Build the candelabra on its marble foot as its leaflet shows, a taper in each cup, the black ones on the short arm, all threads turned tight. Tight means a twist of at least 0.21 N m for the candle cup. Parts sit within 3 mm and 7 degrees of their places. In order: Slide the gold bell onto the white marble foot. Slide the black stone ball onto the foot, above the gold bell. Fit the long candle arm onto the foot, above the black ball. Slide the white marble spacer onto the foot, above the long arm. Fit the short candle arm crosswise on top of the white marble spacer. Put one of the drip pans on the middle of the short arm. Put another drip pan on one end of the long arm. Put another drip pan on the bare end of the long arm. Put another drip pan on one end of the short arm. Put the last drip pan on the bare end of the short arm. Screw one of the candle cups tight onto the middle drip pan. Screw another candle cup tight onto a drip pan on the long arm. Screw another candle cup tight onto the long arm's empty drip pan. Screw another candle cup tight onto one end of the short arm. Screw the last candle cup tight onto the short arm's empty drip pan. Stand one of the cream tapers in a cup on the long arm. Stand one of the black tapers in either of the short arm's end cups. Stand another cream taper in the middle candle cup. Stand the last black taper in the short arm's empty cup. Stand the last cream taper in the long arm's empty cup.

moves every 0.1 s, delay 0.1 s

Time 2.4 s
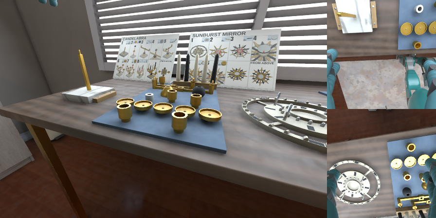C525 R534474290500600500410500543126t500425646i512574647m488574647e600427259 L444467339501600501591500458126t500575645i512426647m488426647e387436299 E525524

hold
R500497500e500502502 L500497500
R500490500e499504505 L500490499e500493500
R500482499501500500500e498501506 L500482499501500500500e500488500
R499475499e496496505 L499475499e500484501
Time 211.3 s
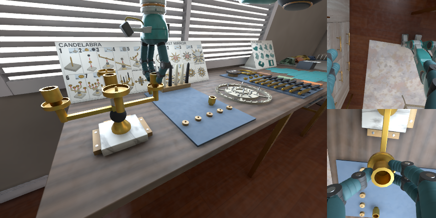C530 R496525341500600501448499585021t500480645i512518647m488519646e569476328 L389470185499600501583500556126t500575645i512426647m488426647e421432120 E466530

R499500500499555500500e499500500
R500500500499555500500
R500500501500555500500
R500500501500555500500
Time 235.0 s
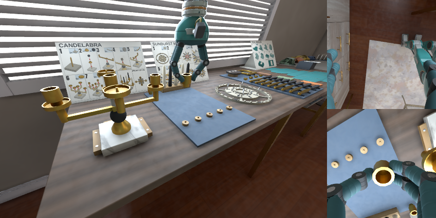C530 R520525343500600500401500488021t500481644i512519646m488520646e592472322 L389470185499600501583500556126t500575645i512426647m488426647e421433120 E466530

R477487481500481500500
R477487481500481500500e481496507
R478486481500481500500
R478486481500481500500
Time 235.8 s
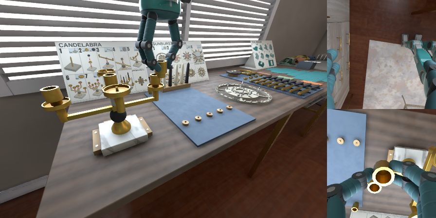C530 R500513327500600500423500436021t500481644i512519646m488520646e574470327 L389470185499600501583500556126t500575645i512426647m488426647e421432120 E466530

R477486481500481501500e475489503
R477487481500481500500e475489502
R478487481500481500500e475485501
R477485481500481501500e475486499
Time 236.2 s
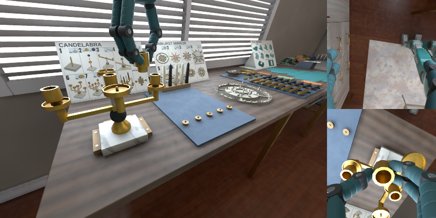C530 R490507319500600500445500416021t500481644i512519646m488520646e563465329 L389470185499600501583500556126t500575645i512426647m488426647e420432120 E466530

R478489481500481500500e475490499
R479490483500481500500e476485498
R482499485500482500500e481491498
R486506488500483501500
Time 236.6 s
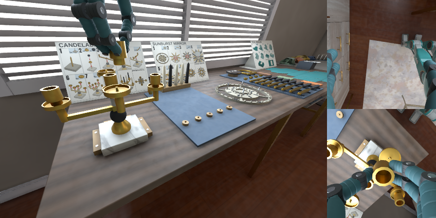C530 R480503311500600500471500404021t500481644i512519646m488520646e552459328 L389470185499600501583500556126t500575645i512426647m488426647e421432120 E466530

R491510492500487501500
R495511496500492500500
hold
R500501500500499500500t500528486
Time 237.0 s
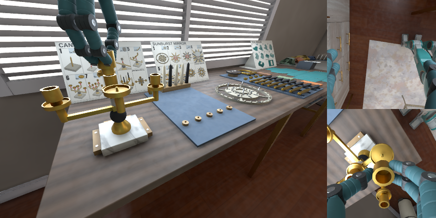C530 R477507308500600501488501401021t500481644i512519646m488520646e547460327 L389470185499600501583500556126t500575645i512426647m488426647e421432120 E466530

hold
hold
R502503500499500500500
R504505500498500499500
R505506501498500499500
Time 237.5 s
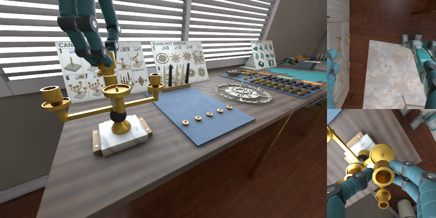C530 R477507308500600500488500401021t500481644i512519646m488520646e548461328 L389470185499600501583500556126t500575645i512426647m488426647e421432120 E466530

R504506501498500499500
R503506500
R502505500499500499500
R501506500
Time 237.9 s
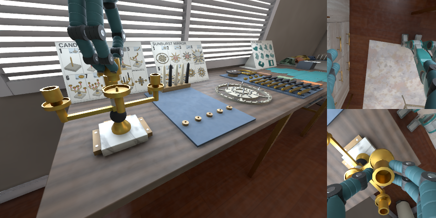C530 R479510308501600497488497401021t500481644i512519646m488520646e549462328 L389470185499600501583500556126t500575645i512426647m488426647e421432120 E466530

R500507500
R500507500
R500506499
R500506499
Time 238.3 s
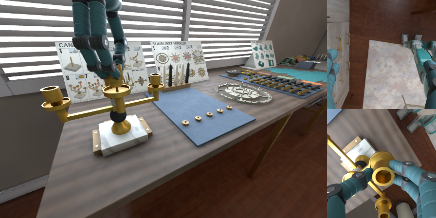C530 R479513308502600497488497401021t500481644i512519646m488520646e550464328 L389470185499600501583500556126t500575645i512426647m488426647e421432120 E466530

R500506500
hold
hold
hold
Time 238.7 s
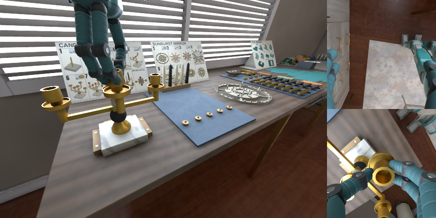C530 R479515308502600497488497401021t500481644i512519646m488520646e550465328 L389470185499600501583500556126t500575645i512426647m488426647e421432120 E466530

R500501500500512500500
R500501500500526500500
R501501500500539500500
R501501500500549500500e505497500
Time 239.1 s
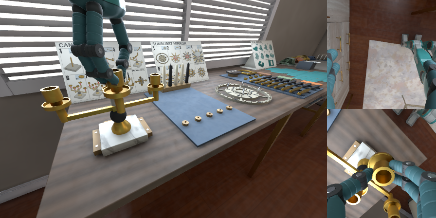C530 R479515308501600497464497407021t500481644i512519646m488520646e550465328 L389470185499600501583500556126t500575645i512426647m488426647e421432120 E466530

R501501500500555500500
R500501499500556500500
R501502499499555500500
R500501499500555500500
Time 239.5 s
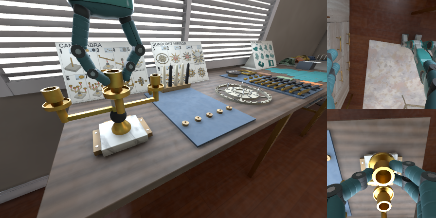C530 R479515307498600497408497461021t500481644i512519646m488520646e552464328 L389471185499600501583500556126t500575645i512426647m488426647e421433120 E466530

R500501499500556500500e501495500
R500501499500555500500
R500501499499555500500
R499501499499556500500
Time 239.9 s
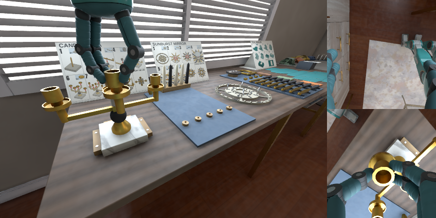C530 R479515307496600500409497542021t500481644i512519646m488520646e552463328 L389471185499600501583500556126t500575645i512426647m488426647e421433120 E466530

R499501499500556500500
R499501500500555499500e495496500
R498501500500555499500
R498501500500555500500
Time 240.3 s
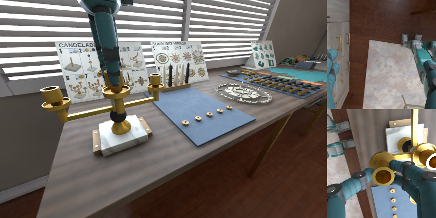C530 R479515306498600502470497595021t500481644i512519646m488520646e551462328 L389470185499600501583500556126t500575645i512426647m488426647e421433120 E466530

R498501500500555500500
R499501501500555500500
R499501501500551500500e496496499
R499501501500544500500
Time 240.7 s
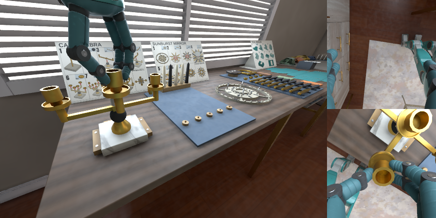C530 R478515306500600504549497587021t500481644i512519646m488520646e549461328 L389470185499600501583500556126t500575645i512426647m488426647e421432120 E466530

R499501501500534500500
R499501501500524500500
R499501500500513500500
hold
